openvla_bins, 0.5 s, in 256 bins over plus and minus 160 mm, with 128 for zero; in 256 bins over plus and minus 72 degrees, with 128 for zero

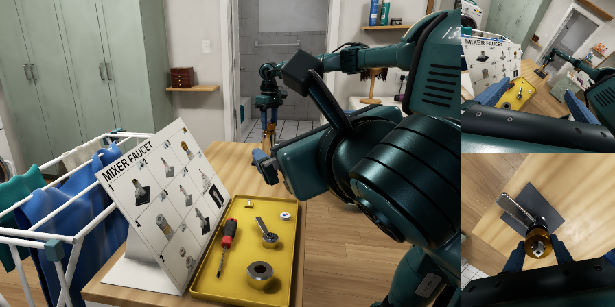R 153 -114 1280, 4 94 35, -72 27 -64, 49. L 91 -19 394, -10 -17 98, 92 -40 2, 110. Base. Camera 508, -3 -93 -36

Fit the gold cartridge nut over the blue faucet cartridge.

128 134 131 128 128 128 91 128 128 128 128 128 128 255 128 128 128
